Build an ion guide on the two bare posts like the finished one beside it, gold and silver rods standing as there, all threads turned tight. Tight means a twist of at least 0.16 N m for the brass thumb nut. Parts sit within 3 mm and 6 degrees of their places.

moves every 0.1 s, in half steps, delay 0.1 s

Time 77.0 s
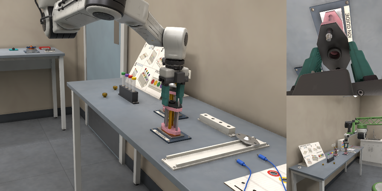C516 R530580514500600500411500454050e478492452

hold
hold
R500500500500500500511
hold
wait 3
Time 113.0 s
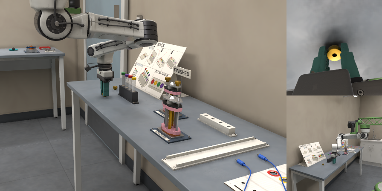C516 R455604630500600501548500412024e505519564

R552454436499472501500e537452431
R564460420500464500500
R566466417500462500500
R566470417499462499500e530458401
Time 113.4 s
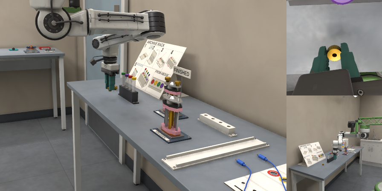C516 R466595617500600501565501424024e514510546

R568468416497462500500e521452401
R566468417497462500500e516452399
R568468418500462500500e508454395
R566470417500462500500e501458391
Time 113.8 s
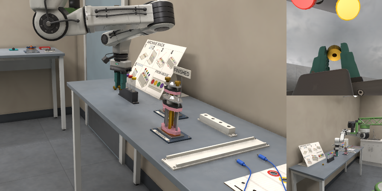C516 R481588600500600500583500445024e518500524

R568468416500462500500e493458391
R566468414499462499500e486460393
R563468414499462499500e479460398
R562468413500462500500e470460401
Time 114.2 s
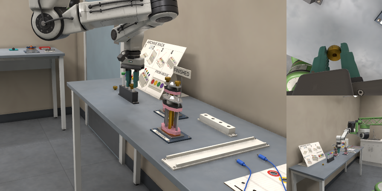C516 R495582582500600500595500470024e515492501

R559468410500462500500
R556468408500462500500
R554468409499460499500
R553468408499460499500
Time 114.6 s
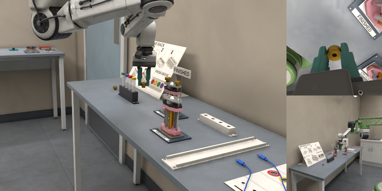C516 R507575563500600501600500497024e507485479

R550470405499462499500e450504406
R547468403500462500500e445512408
R544470403500462500500e442502421
R543468401499460499500e440490432
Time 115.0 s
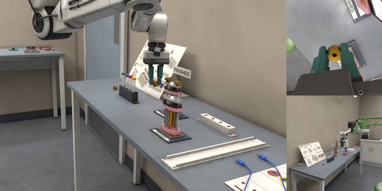C516 R518569543500600501597500525024e495486460

R543468401499460499500e440490441
R541468403500462500500e442492448
R541472403500462500500e445496453
R542478406499462499500e454502461
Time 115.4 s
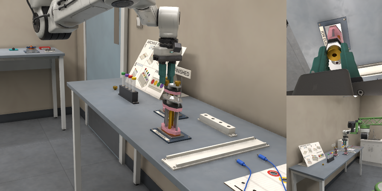C516 R527562522500600501586500551024e482484448

R536492414497466500500e466510469
R524516443500478500500e480522477
R511534472500488500500e495526488
R505534491e504520496
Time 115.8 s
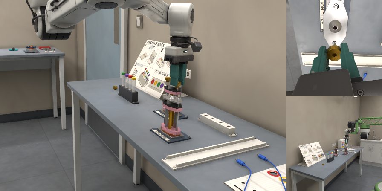C516 R534563507500600501574500567024e478488443

R501522499
hold
R499502501
hold
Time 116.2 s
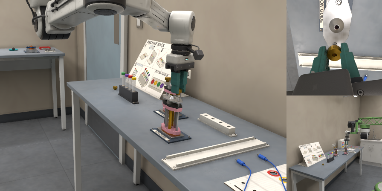C516 R534567507500600500574500568024e478490443

hold
R500502500
R503506497
R504508496
R503508494
R501510496
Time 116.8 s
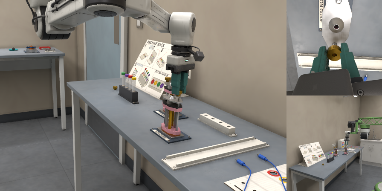C516 R535568506500600500573500568024e479491443

R501510499
R500510500
R500510500
R500508500
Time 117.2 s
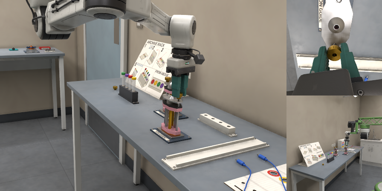C516 R535571506500600500574500568024e479492443

hold
hold
R500500500500544500500
R500500500500590500500e500490503
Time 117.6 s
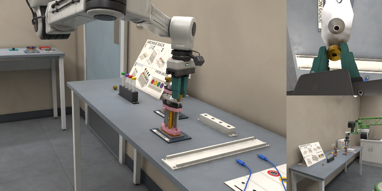C516 R535571506500600500576500565024e479493443

R500500500500610500500
R500500500500610500500e502484507
R500500500500610500500
R500500500500610500500
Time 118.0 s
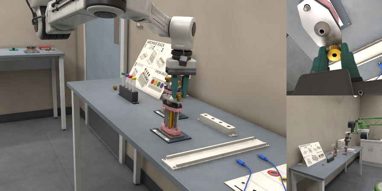C516 R535571506500600500600500493024e479490444

R500500500500610500500e502488504
R500500500500610500500
R500500500500610500500e500484506
R500500500500610500500
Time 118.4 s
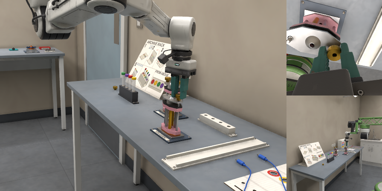C516 R535571506500600500565500424024e479487445

R500500500500610500500e500486506
R500500500500610500500
R500500500500610500500e502484507
R500500500500612500500
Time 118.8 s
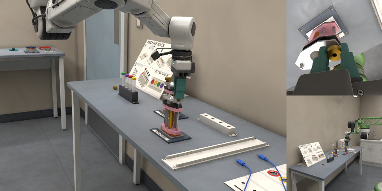C516 R535571506500600500491500400024e479484446

R500500500500612500500e500516494
R500500500500610500500
R500500500501610499500
R500500500501610499500
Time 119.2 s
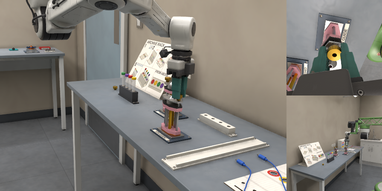C516 R535571506500600500422500438024e479486445

R500500500500610500500e503484508
R500500500500604500500
R500500500500566500500
hold
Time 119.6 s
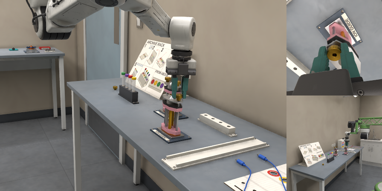C516 R535571506500600500400500508024e480484446

R500500500500504500500
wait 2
R500500500500500500510
R500500500500500500508
hold
